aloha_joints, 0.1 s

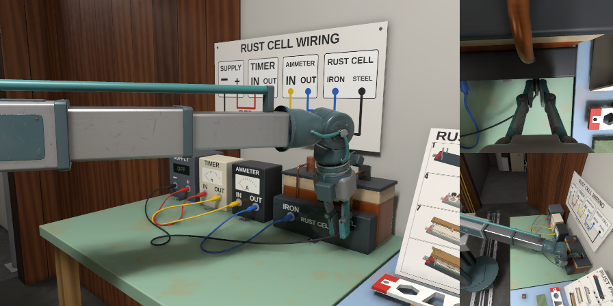R joints 26 89 157 157 7 -75 -26, 809 -333 852, 27 0 -96, 0 -100 0, 11. Torso joints 597. Camera 103 -687 1141, 71 68 -16, 69 -72 0
[0.446, 1.549, 0.157, 0.157, 0.125, -1.300, -0.462, 0.11, 0.597]

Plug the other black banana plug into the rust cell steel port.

[0.440, 1.548, 0.161, 0.161, 0.129, -1.286, -0.459, 0.00, 0.597]
